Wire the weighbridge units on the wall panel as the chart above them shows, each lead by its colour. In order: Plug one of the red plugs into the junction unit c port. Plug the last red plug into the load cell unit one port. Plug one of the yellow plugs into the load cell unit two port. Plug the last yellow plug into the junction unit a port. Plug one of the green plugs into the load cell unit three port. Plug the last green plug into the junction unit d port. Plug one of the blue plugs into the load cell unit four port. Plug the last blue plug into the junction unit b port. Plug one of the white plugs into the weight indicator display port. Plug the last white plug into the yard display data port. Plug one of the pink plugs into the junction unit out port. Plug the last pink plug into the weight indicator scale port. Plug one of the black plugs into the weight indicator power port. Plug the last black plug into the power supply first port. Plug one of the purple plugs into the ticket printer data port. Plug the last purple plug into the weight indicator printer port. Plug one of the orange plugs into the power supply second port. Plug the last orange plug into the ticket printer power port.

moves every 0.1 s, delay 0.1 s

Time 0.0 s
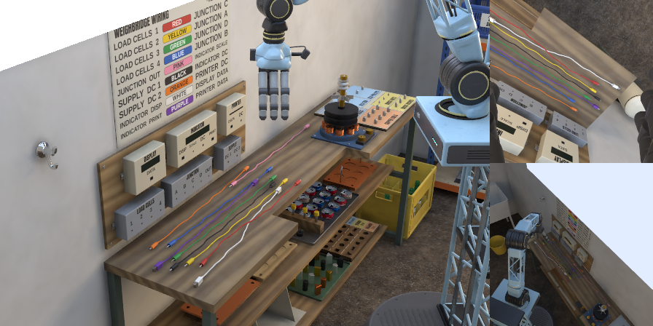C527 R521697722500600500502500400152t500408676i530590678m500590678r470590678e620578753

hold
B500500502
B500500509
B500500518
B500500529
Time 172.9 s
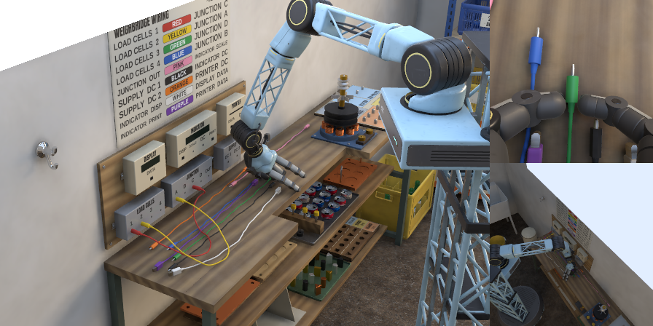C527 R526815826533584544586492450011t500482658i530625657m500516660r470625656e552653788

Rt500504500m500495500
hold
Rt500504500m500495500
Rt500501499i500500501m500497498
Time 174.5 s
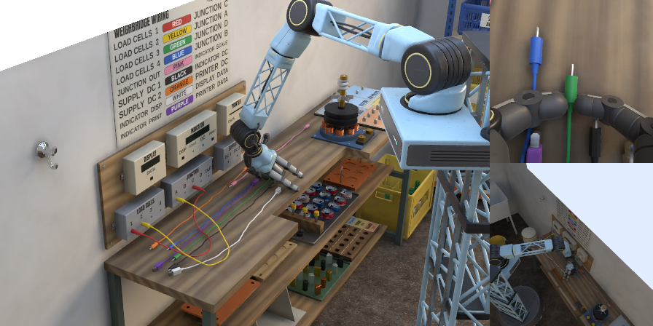C527 R526815826534584543586490450006t500484658i530612667m500513660r470619662e552654788

Ri500499500m500487493r500496503
Rt500509495i500499501m500486492r500495504
Ri500497501m500485492
Rt500510495i500497502m500485491
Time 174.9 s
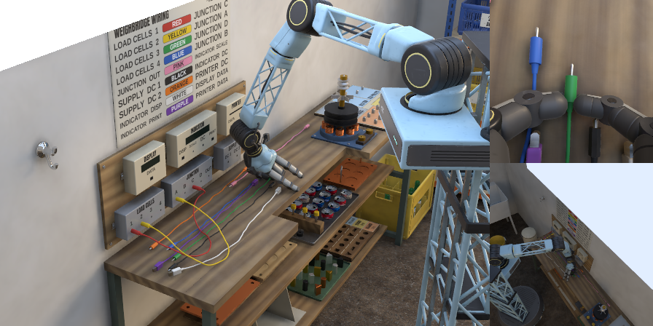C527 R526815826534584543586490450005t500484658i530611668m500512660r470618663e552654788

Rt500511494i500500499m500484490r500496503
R500501500i500498501m500483490r500497502
Rt500512493i500499500m500482489
R500500500r500498502
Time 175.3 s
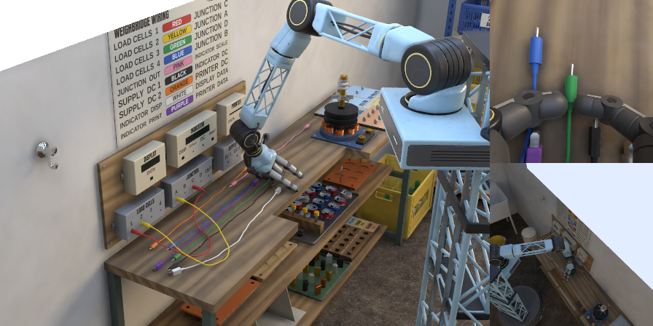C527 R526815826535584542586490450005t500484658i530609669m500512660r470617664e552654788

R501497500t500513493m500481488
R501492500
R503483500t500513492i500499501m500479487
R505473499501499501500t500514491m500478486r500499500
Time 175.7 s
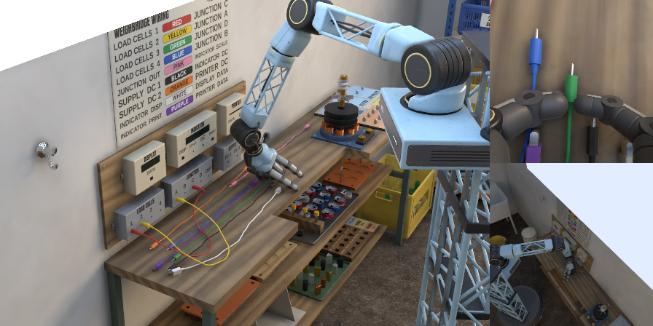C527 R526813826534584543586490450005t500484658i530607669m500512661r470615666e552652788

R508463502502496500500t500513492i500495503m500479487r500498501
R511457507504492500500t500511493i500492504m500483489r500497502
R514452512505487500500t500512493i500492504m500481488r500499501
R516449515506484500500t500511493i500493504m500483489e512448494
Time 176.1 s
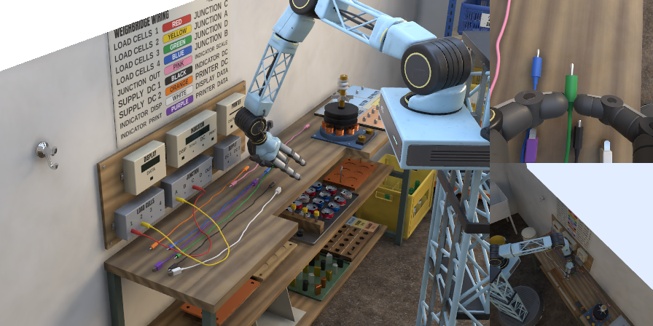C527 R529800827531583547589493455005t500484658i530603672m500512661r470608670e554638787

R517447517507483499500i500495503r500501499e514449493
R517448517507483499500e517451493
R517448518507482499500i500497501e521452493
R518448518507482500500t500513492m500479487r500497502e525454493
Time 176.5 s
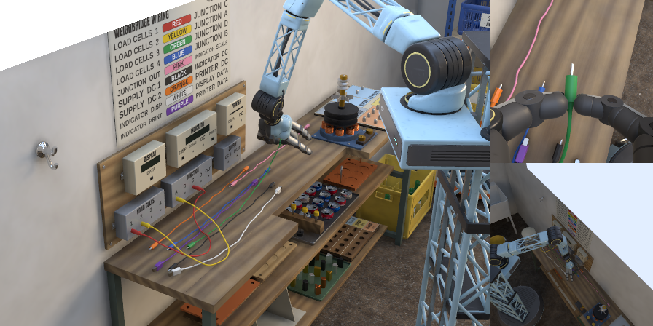C527 R535779833518578560597495477005t500484658i530596676m500512661r470607670e560617785

R518448518507483500500t500515490m500476484r500496502e529456493
R517448518507483500500t500517489m500473482e532458493
R517448518508483499500t500518488i500501500m500472480e536459493
R518448518508482499500t500519487i500502499m500471479r500497501
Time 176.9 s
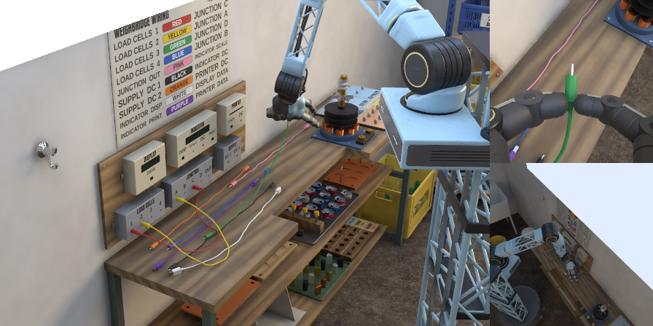C527 R542758841502571570600496501005t500484659i530594676m500512661r470604672e571598782

R517450518507483500500i500502499m500471478r500497502
R516452518506484500500t500520486i500502499m500470477r500496502
R513461514505487500500
R509472510504490500500
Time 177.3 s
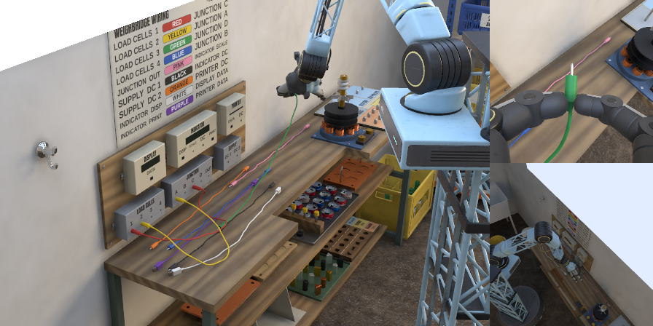C527 R548737848485564575597494524005t500484659i530596676m500512661r470601674e587583778

R505486505t500521485m500468475r500499500
R502495502501498501500t500518488i500498501m500472480r500497501
Rt500515490i500494503m500477484r500494502
Rt500512493i500493503m500482489r500493503
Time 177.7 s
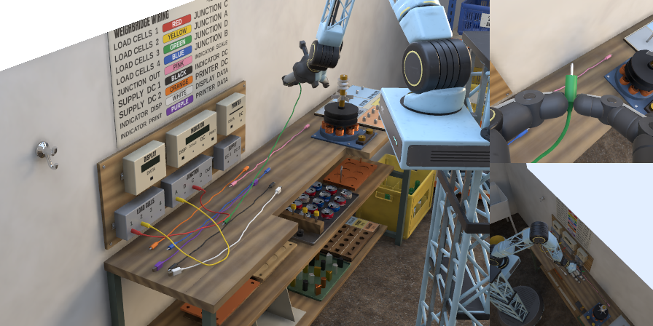C527 R551729851478561576594493533005t500484659i530597675m500512661r470598675e594578777

Rt500511493i500496501m500483489r500496502
Ri500500499r500499500
hold
hold
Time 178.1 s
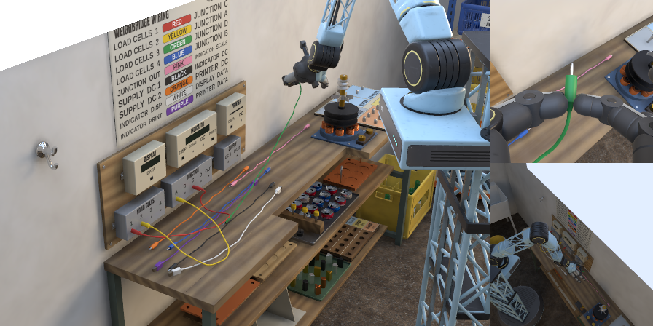C527 R551729851478561576594493533005t500484659i530591678m500512661r470592677e595578777

Ri500502500r500502499
hold
hold
hold
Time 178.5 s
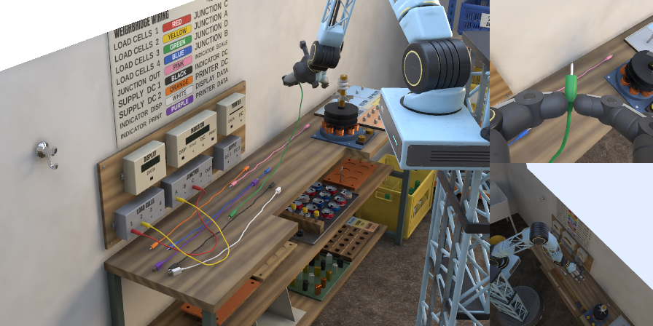C527 R551729851478561576594493533005t500484659i530594677m500512661r470593676e595578777

hold
hold
hold
hold
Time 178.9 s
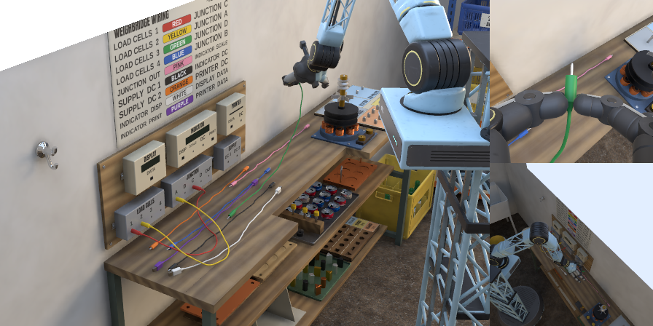C527 R551729851478561576594493533005t500484659i530594677m500512661r470594676e595578777

hold
hold
hold
hold
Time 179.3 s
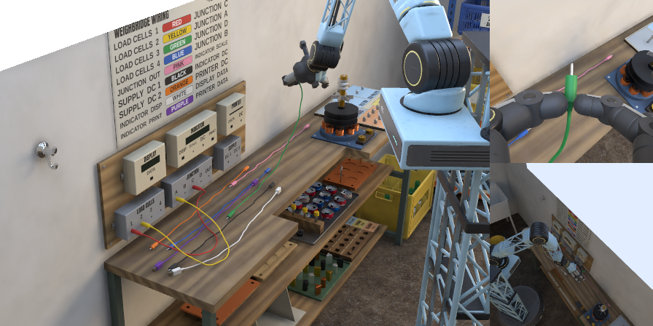C527 R551729851478561576594493533005t500484659i530594677m500512661r470594676e595578777

hold
hold
hold
hold
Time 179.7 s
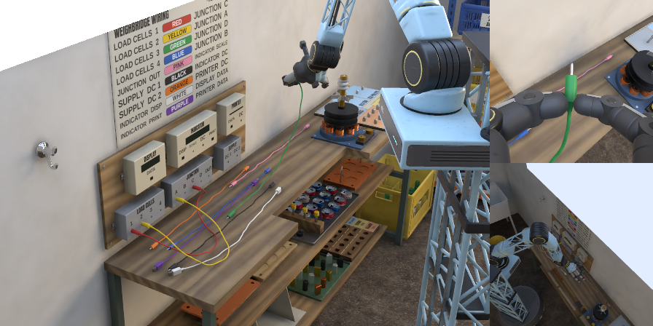C527 R551729851478561576594493533005t500484659i530594677m500512661r470594676e595578777

hold
hold
hold
hold
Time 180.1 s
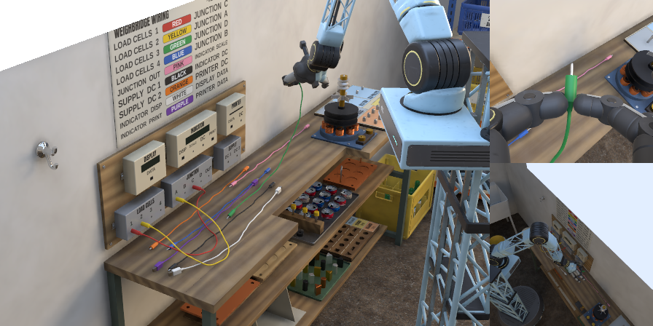C527 R551729851478561576594493533005t500484659i530594677m500512661r470594676e595578777

hold
hold
hold
hold
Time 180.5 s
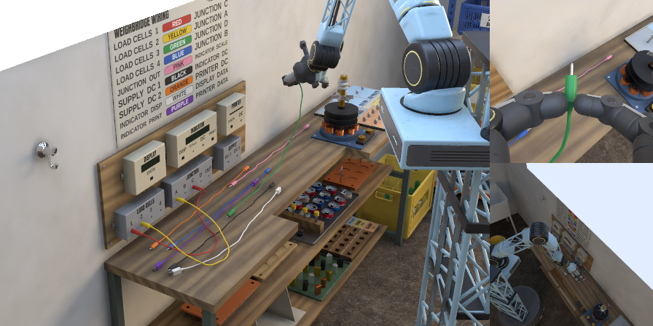C527 R551729851478561576594493533005t500484659i530594677m500512661r470594676e595578777

hold
hold
hold
hold
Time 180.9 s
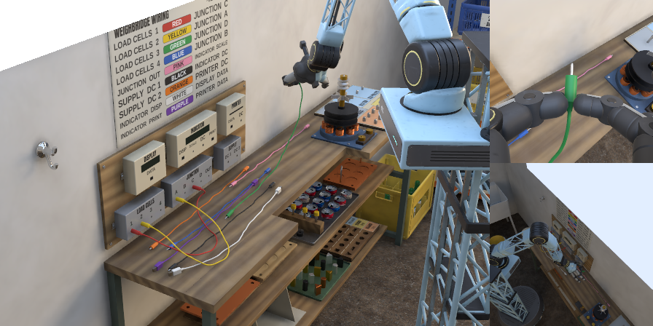C527 R551729851478561576594493533005t500484659i530594677m500512661r470594676e595578777

hold
hold
hold
hold
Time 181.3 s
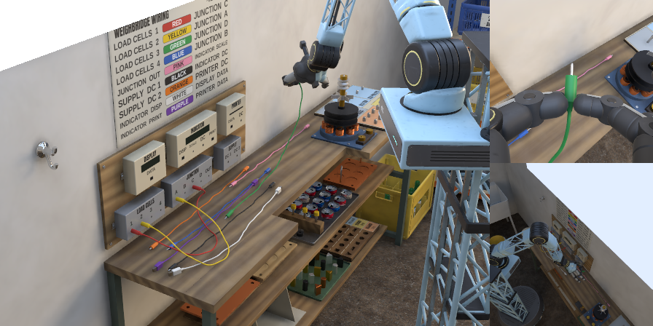C527 R551729851478561576594493533005t500484659i530594677m500512661r470594676e595578777

hold
hold
hold
R507500506
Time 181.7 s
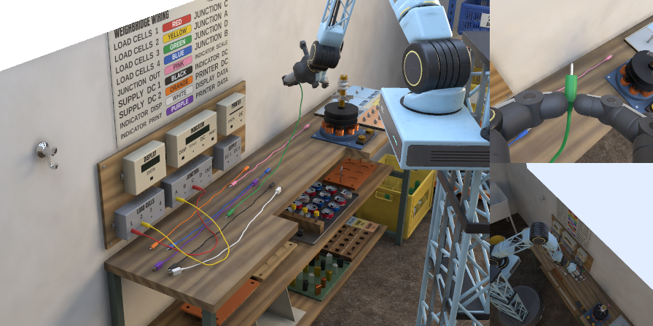C527 R551729851478561576594493533005t500484659i530594677m500512661r470594676e595578777

R515500512500500499500
R526500519t500512492i500501499m500481488r500501500
R532500522t500511493m500483490
R534501524500500499500t500512492m500481488
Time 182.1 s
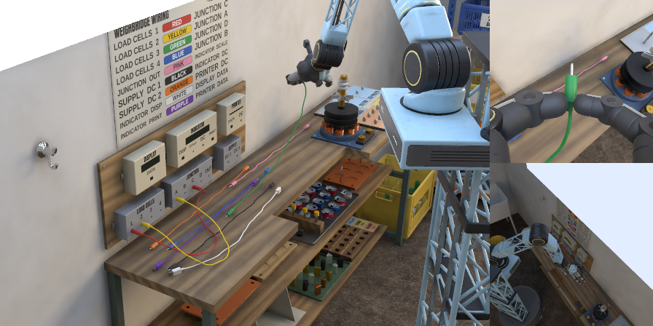C527 R556730855479561576594492533005t500484659i530594677m500512661r470594676e598578778

R533501523t500511493m500483490
R526501519
R519500513500501500500
R510500506
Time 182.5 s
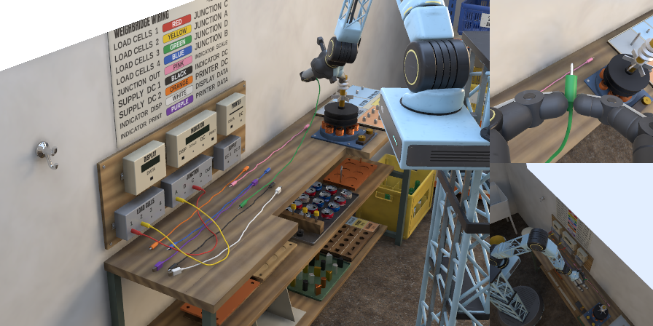C527 R569730864479561576594491533005t500484659i530595676m500512661r470595676e607579781

hold
R500500500
hold
hold
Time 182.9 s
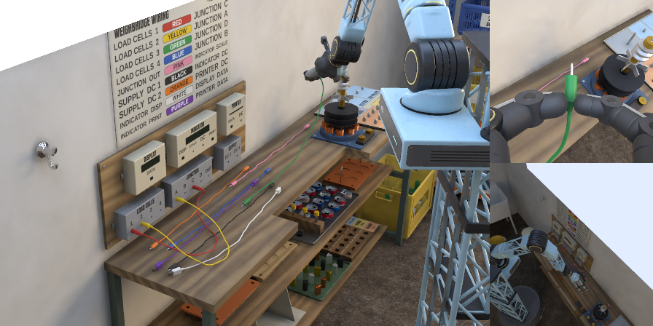C527 R571730866480561576594491532005t500484659i530595676m500512661r470595676e609579782

hold
hold
hold
hold
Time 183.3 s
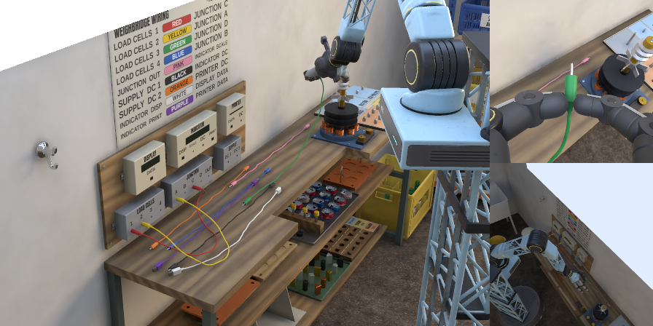C527 R571730866480561576594491532005t500484659i530595676m500512661r470595676e609579782

hold
hold
hold
hold
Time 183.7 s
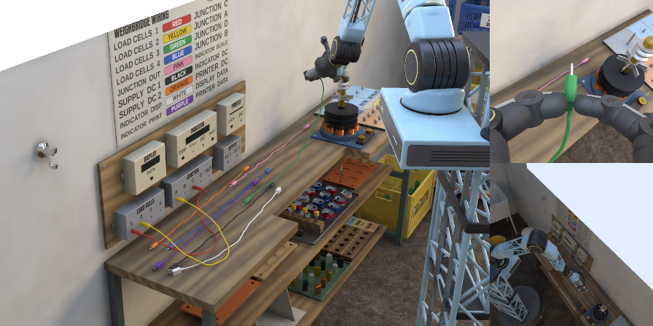C527 R571730866480561576594491532005t500484659i530595676m500512661r470595676e609579782

hold
hold
R493503491500499500500
R485507480499497500500
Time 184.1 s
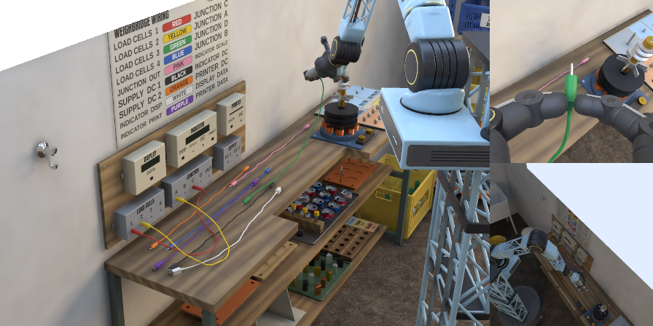C527 R571730866480561576594491532005t500484659i530595676m500512661r470595676e609579782

R475511468497496500500t500512492m500481488
R470514461496496501500t500511493m500483490
R466515457496495501500
R466517456496494501500
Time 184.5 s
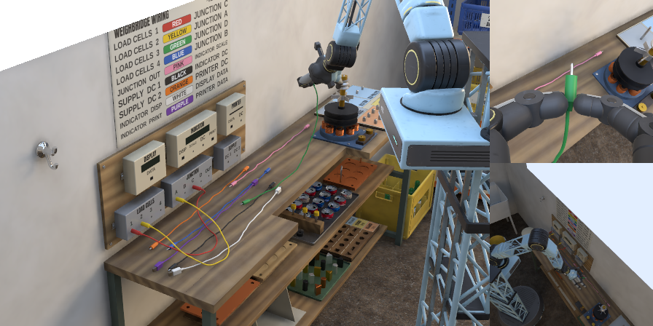C527 R563734855476564573593493536005t500484659i530595676m500512661r470595676e604580781

R466516456496494500500
R467516456496495501500
R466516456495495501500
R466516456495495501500
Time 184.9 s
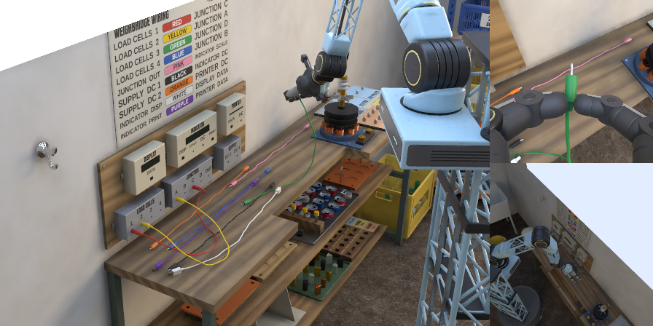C527 R549741837470567568590496544005t500484659i530595676m500512661r470595676e596583781

R466516456496494500500
R466516456496494501500
R466516456496494501500e478513502
R467516456495495501500e477514501
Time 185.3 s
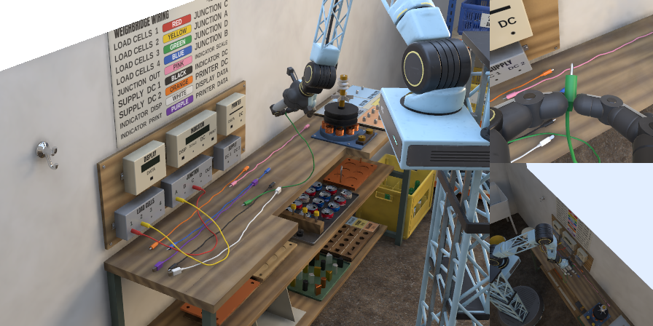C527 R535747819465571562586499550005t500484659i530595676m500512661r470595676e586587781

R467516456495495500500e475514499
R466516456496494501500e473515497
R466516457496494501500e472516496
R466516457496494501500e472517496
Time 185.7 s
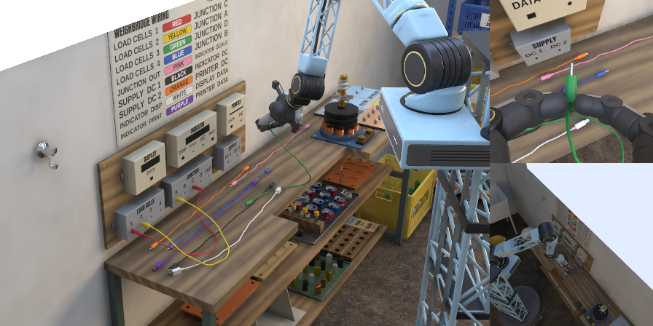C527 R522754801460574554583503556005t500484659i530595676m500512661r470595676e576592781

R466516457495495501500e472517495
R467517456495495501500e472518494
R466516456496494501500e472518493
R466516456496494500500e472519492
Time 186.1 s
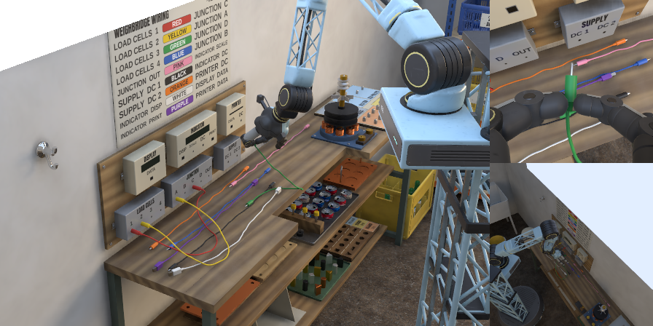C527 R508761783455576547578508562005t500484659i530595676m500512661r470595676e564599778

R466516457496494500500
R466516456495495501500
R467516456496495501500
R466516456496494501500
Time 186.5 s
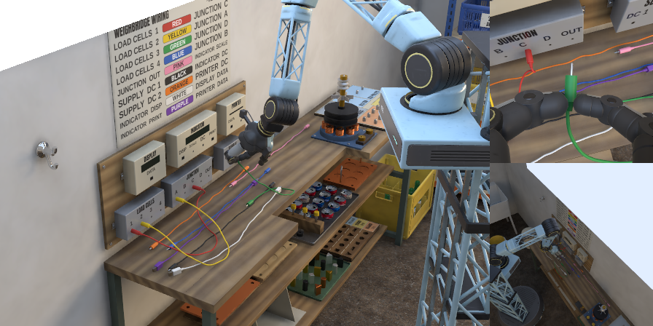C527 R494768765452579539573512567005t500484659i530595676m500512661r470595676e552607775

R466516456496494501500
R467516457495495501500t500512492m500481488
R467516456495495501500i500499501m500482488r500499500
R466516457496494501500t500513491m500480487
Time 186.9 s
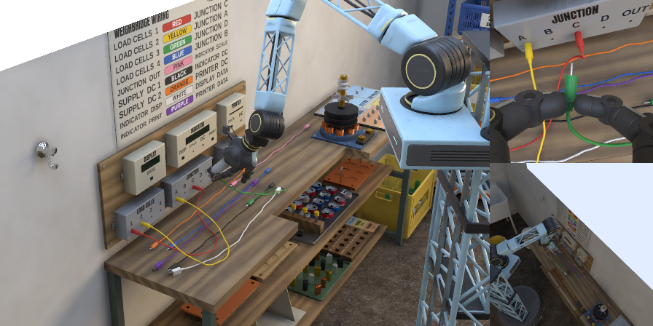C527 R480774747448580531568516572005t500484659i530595676m500512661r470595676e541615769

R466517457496494501500t500515489m500477484
R467518457496494501500t500513491m500480487
R467518457496495501500t500515489m500477484
R467519458496495501500t500517488m500474481
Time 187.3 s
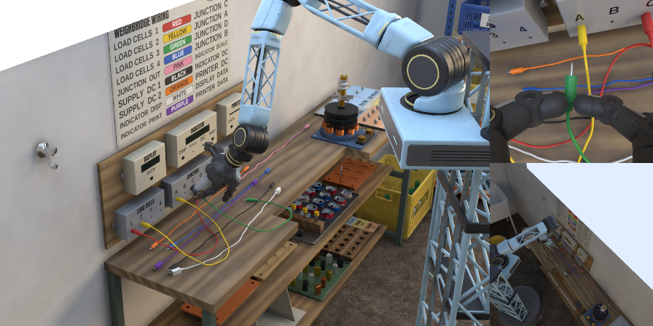C527 R466781730445581522562521576005t500484659i530594677m500512661r470594676e531624762

R467520461496495501500t500519486m500471478r500501500
R468520466496495501500t500521485i500501499m500468476
R468517480497496501500t500522484m500467474
R469513494498497500500
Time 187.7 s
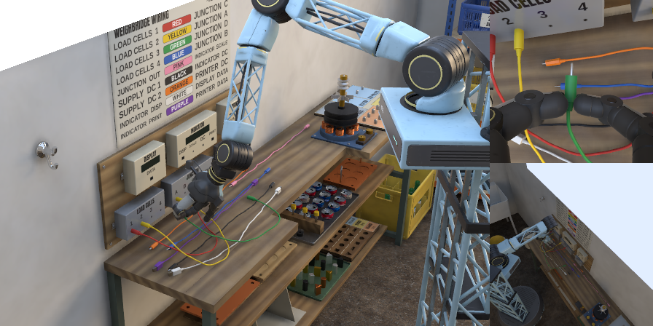C527 R453790713444581514557526578005t500484659i530594677m500512661r470595676e522634754

R473508506
R479505510
R488502508
Rt500520486i500498501m500471479r500498501
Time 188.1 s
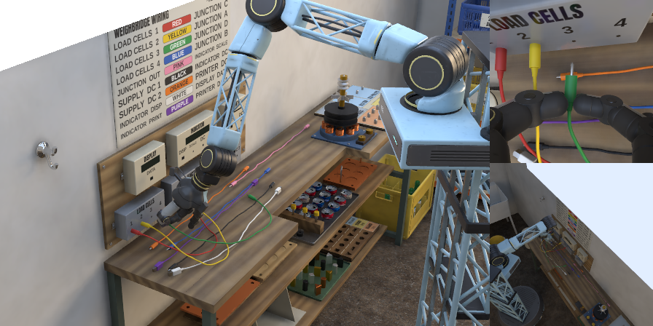C527 R442794713443582512555527579005t500484659i530595676m500512661r470595676e519639750

Rt500517488i500493503m500476483r500493503
Rt500513491i500492503m500480488r500492503
Rt500511492i500497502m500483490r500497501
Ri500502499r500502499
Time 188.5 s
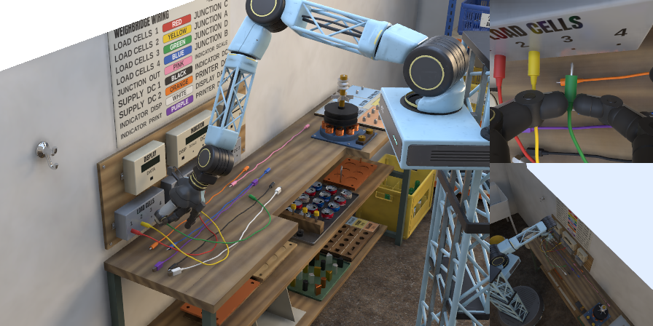C527 R441794714443582511555527579005t500484659i530590678m500512661r470590678e519639751

hold
Ri500504498r500504498
hold
hold
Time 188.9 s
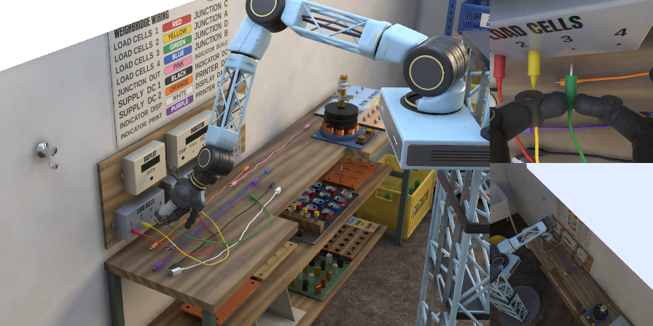C527 R441794714443582511555527579005t500484659i530591677m500512661r470591677e519639751

hold
hold
hold
Ri500501500r500501500
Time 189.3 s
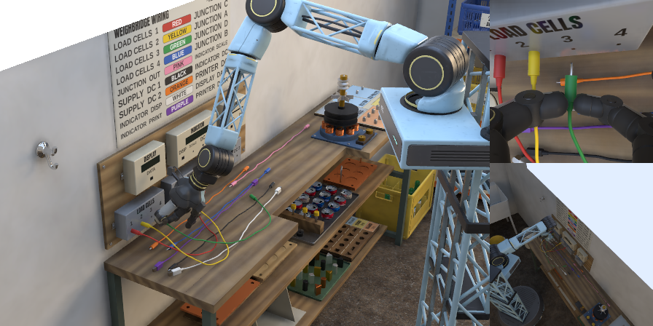C527 R441794714443582511555527579005t500484659i530593677m500512661r470593676e519639751

hold
hold
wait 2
R499500501
R497501502
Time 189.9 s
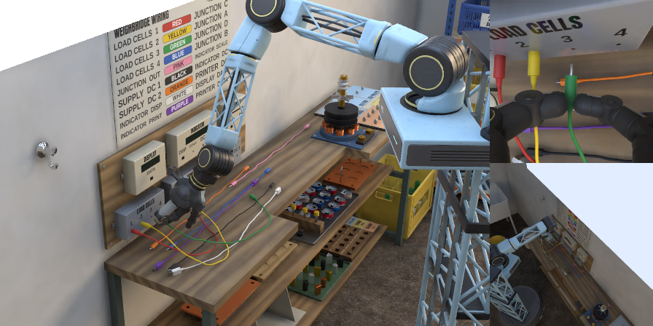C527 R441794714443582511555527579005t500484659i530594677m500512661r470594676e519639751

R496501503
R496501503
R496501504
R495501504
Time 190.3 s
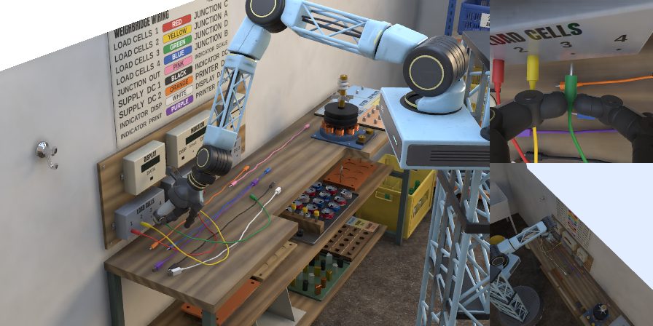C527 R439794715443582511555527579005t500484659i530594677m500512661r470594676e519639750

R495501504
R496500503
R498498503
R500496503
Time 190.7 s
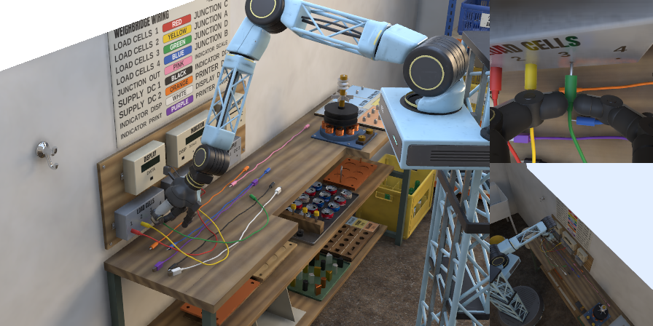C527 R437795717443582511555527579005t500484659i530594677m500512661r470594676e519640750

R500497503
R498498503
Rt500511493m500483489
Rt500513491m500480486
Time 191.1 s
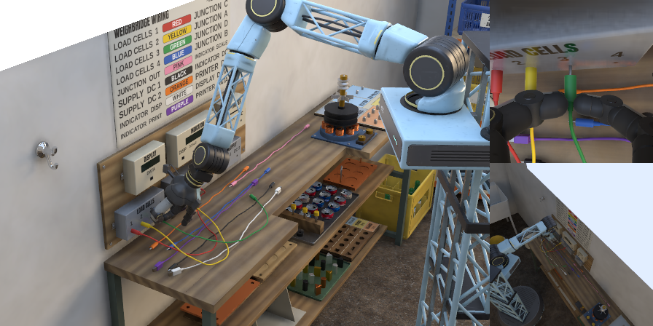C527 R437793717443582511554527579005t500484659i530594677m500512661r470594676e519639751

Rt500515490m500476484r500501500
Rt500517489m500473481
Rt500519487m500471478
R499500501501501501500t500522484m500467473
